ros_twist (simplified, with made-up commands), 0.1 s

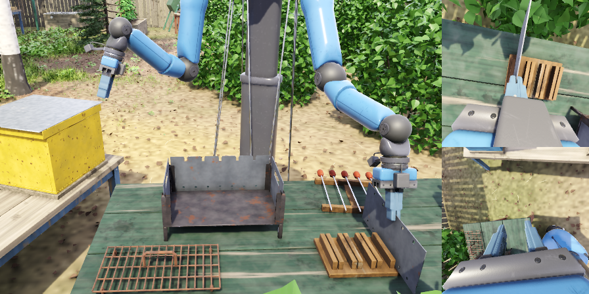R 450 -386 340, 35 -17 -92, -86 -45 -25, 40. L 519 554 138, 31 14 -94, 41 -91 0, 2. Base. Camera 1462 450 687, -85 -34 -40, -38 93 1

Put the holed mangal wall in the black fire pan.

right_twist: {linear: {x: 0.000, y: 0.000, z: 0.000}, angular: {x: 0.00, y: 0.00, z: 0.00}}
right_gripper: {position: 0.040}
left_twist: {linear: {x: 0.015, y: -0.057, z: 0.139}, angular: {x: 0.02, y: 0.05, z: -0.22}}
left_gripper: {position: 0.000}
cmd_vel: {linear: {x: 0.000, y: 0.000}, angular: {z: 0.00}}
